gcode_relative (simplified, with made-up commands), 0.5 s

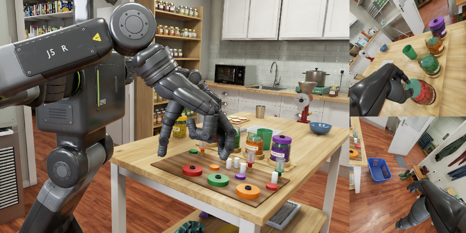R 415 -362 317, 0 0 -100, 97 26 0, 91, tips 15 -6 124, 24 100 125, 6 100 125, -10 41 66, -21 39 60. L 336 649 173, 0 0 -100, -95 -32 0, 4, tips 15 -34 124, 16 -61 125, 7 -44 63, -10 -42 56, -22 -41 51. Base. Camera 497 -830 480, -24 95 -21, 97 25 3

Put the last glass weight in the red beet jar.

T1 G91 G1 X0.0 Y0.0 Z0.0 A0.0 B0.0 C0.0 S91.1
T2 G91 G1 X-2.3 Y-0.9 Z-20.3 A-0.5 B-0.5 C0.5 S0.0
